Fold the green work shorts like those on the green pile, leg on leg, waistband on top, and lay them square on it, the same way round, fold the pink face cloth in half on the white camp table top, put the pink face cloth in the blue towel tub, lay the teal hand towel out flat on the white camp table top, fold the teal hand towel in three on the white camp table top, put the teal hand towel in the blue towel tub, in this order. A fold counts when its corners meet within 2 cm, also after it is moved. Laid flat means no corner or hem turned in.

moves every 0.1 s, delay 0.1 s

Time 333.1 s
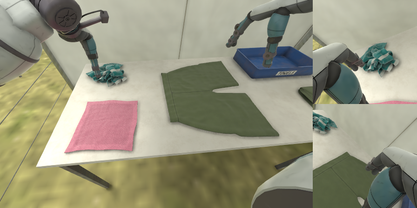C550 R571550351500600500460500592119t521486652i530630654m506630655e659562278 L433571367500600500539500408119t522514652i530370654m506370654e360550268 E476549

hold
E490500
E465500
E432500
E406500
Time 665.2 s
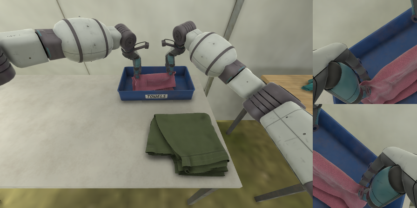C547 R517607423502597478479522595000t524551651i531572654m506570654e587573320 L467608418502597478499478403003t522452652i531428654m505429654e388533320 E500546

R496506492499501501500 L496499494500501501500
R496506493499501501500 L496501494
R497505494500501501500 L497502495499501501500
R498505495500501501500 L497502496
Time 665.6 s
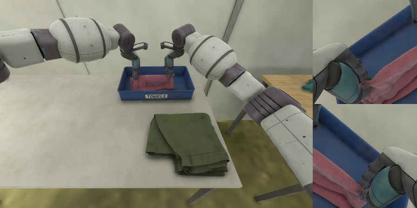C547 R515609420500597477481522596000t524551651i531572654m506570654e588575318 L465608416500598478499478402003t522452652i531428654m505429654e385532318 E500546

R498505496 L498502496500501501500
R499503497500500501500
hold
hold
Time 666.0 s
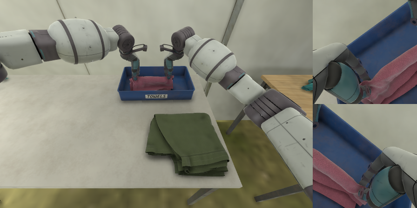C547 R515611418499597478481522596000t524551651i531572654m506570654e590577317 L464609414499597478498478403003t522452652i531428654m505429654e384532318 E500546

hold
hold
R500500504499500500500 L500501503499499500500
R500501508499499500500 L500503506
R500502510499499500500 L501505508498498500500
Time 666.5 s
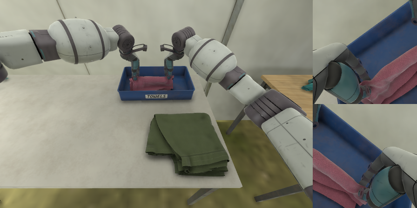C547 R515611419499597477481522596000t524551651i531572654m506570654e589577318 L464609415499597477498477403003t522452652i531428654m505429654e385532318 E500546

R501503511498499499500 L501506508498498500500
R501503512498498499500 L501505509498498500500
R500504512498498500500t500518493 L500506510498498500500
R500505512498498500500 L501507510498498500500
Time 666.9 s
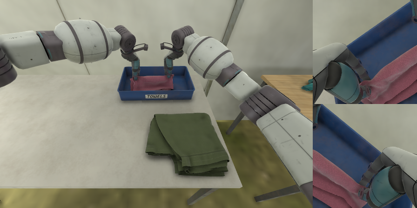C547 R515612423500597474479525595000t524551651i531572654m506570654e585575320 L465611418500597474501474403003t522452652i531428654m505429654e389534320 E500546

R501505513498498500500 L501508510497499500500
R501507513497499500500 L501508511497499500500
R501509513496500500500 L501510511497499500500e517504508
R501511513496500499500 L500511511496499500500
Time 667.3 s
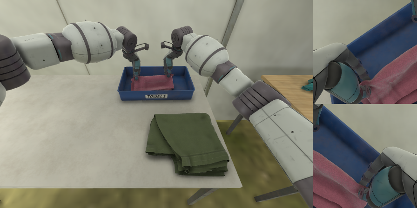C547 R515615429500595469477530593000t524551651i531572654m506570654e576571324 L465614423500595470503470405003t522452652i531428654m505429654e396537324 E500546

R501512512497499499500 L500511510496500500500
R500513510496499500500 L500512508496500500500
R500513508496500500500 L500512507496500500500
R500512506496501499500 L500512507496500500500
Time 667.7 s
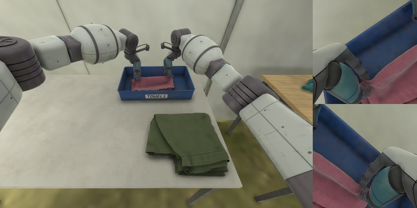C547 R515619433501593464476535591000t524551651i531572654m506569654e569569326 L465619426501593464503464407003t522452652i531428654m505429654e402540326 E500546

R500512504496501499500 L500512505496501500500
R500509502497501499500 L499509503497501499500
R500505499498501499500 L500506501498501499500
R501502494499502498500 L499503498499502499500
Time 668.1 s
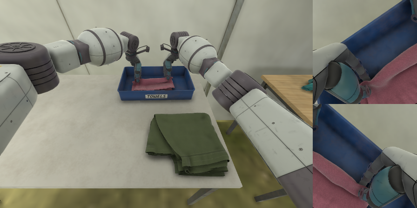C547 R515624435501591458478541588000t524551651i531572654m506569653e560566328 L465623428501591459502459409003t522452652i531429654m505430654e409544328 E500546

R501501490500503498500 L500502495500503499500
R501501488 L500501494500503499500t502478492
R501501489500502499500 L500501494500502499500
R500501493 L500500496
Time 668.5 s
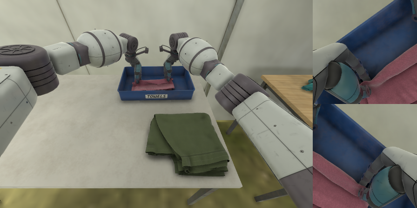C547 R516624431501591458481542589000t524551651i531572654m506569653e565569327 L465625427501591458498458409003t522452652i531429654m505430654e407545327 E500546

Re504499500 Lm501508497
Li499515495
hold
R500499500 L500499500
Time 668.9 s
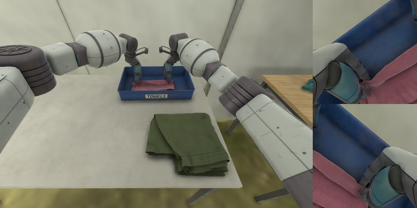C547 R516625430502591458483542589000t524551651i531572654m506569653e567570326 L465625426501591458497458409003t522452653i531428654m506430654e406545327 E500546

R500495500501500501500 L500496499501500500500t502477491i499516494
R499491499503499501500 L500492498502500500500e492491497
R499487498504499500500 L500488496503500500500
R500485497504499500500 L501486495504499500500
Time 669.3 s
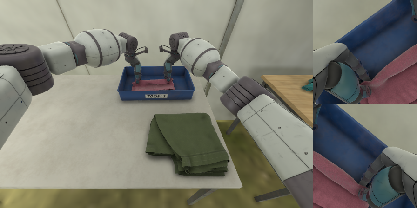C547 R515622429501592460481539590000t524551651i531572654m506569653e570570325 L465622425501592460497460408003t522453653i531429654m506430654e403542326 E500546

R500485496504498501500 L501486493504499500500
R500484495504498501500 L500485492504499500500m500508496
R500483493504499500500 L500485491504499499500
R500481491504500500500 L500484490504499499500
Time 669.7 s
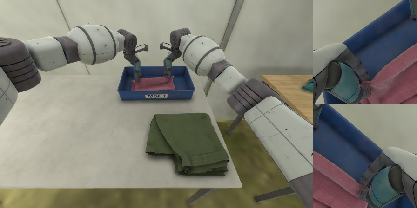C547 R515616428501594465480534592000t524551651i531572654m506569653e575571324 L465617423501594465499465406003t522453653i531429654m506430654e398539324 E500546

R500482489504499500500i499484494 L500484488504499500500
R500482489504499500500 L501485487505499500500e483486492
R501484488504499500500 L501487486504500500500
R500486487504500500500 L500486487504500499500
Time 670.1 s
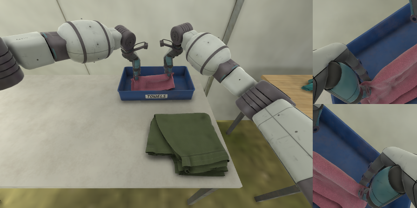C547 R515609424502596472479528594000t524551651i531572655m506569653e582572322 L466611418502596472500472404003t522453653i531429654m505430654e390534321 E500546

R500489485504500500500e519501493 L501488486503500500500
R500491484503500501500 L500490486503500500500
R501494485502500501500 L501493486502500500500
R501500486 L500497487502500500500
